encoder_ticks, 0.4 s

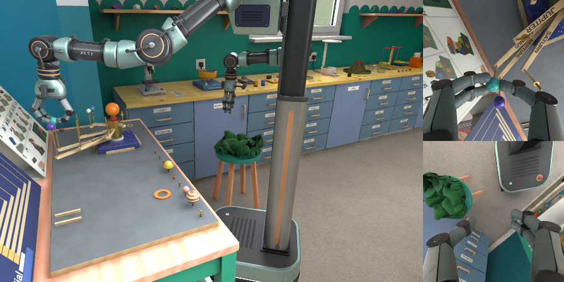R joints -46 4 130 1 -84 -80, 174 -255 46, 0 -3 -100, 13 99 -3, 60, tips 0 -39 146, 12 38 146, -12 38 146. L joints 44 19 50 14 -89 -2, 634 419 153, 11 1 -99, -98 -18 -11, 12, tips 0 16 128, 12 -12 130, -12 -14 130. Torso joints 798. Base. Camera -64 1181 477, 21 -90 -39, -97 -23 1
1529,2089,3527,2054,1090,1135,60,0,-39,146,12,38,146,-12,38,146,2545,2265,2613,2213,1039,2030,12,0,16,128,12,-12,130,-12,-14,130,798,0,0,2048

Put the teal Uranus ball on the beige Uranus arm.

1531,2087,3527,2052,1088,1134,60,0,-39,146,12,38,146,-12,38,146,2568,2238,2573,2133,1041,2602,0,0,2,121,12,2,121,-12,1,121,797,0,0,2048
